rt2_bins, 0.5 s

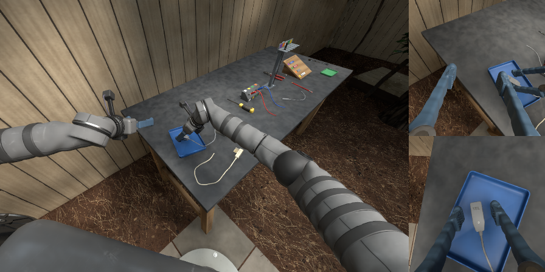R 595 245 47, 19 51 -84, 93 -36 0, 52. L 494 380 197, 79 12 -60, 15 -99 0, 78. Camera 97 18 625, 66 16 -74, 23 -97 0

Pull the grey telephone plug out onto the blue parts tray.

0 118 100 189 128 128 128 149 128 128 128 128 128 128 95
